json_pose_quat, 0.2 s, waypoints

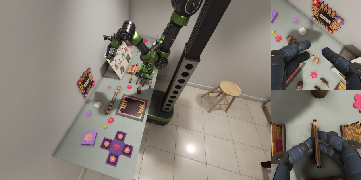R 232 203 42, 11 50 -86, 99 1 13, 0, tips 0 -8 144, 12 9 146, -12 7 146. L 482 400 420, 43 30 -85, 57 -82 0, 20, tips 0 19 145, 12 -18 147, -12 -18 147. Base. Camera 143 1017 935, 13 -60 -79, -96 -27 5
{"right": {"position": [0.232, 0.203, 0.042], "rotation": [0.137, -0.668, -0.696, -0.225], "gripper": 0.000, "thumb": [0.000, -0.008, 0.144], "index": [0.012, 0.009, 0.146], "middle": [-0.012, 0.007, 0.146]}, "left": {"position": [0.482, 0.400, 0.420], "rotation": [0.082, -0.918, -0.287, -0.260], "gripper": 0.020, "thumb": [0.000, 0.019, 0.145], "index": [0.012, -0.018, 0.147], "middle": [-0.012, -0.018, 0.147]}, "base": [0.000, 0.000, 0.000]}

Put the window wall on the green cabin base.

{"right": {"position": [0.232, 0.203, 0.053], "thumb": [0.000, 0.019, 0.128], "index": [0.012, -0.014, 0.135], "middle": [-0.012, -0.014, 0.135]}, "left": {"thumb": [0.000, 0.019, 0.146]}}
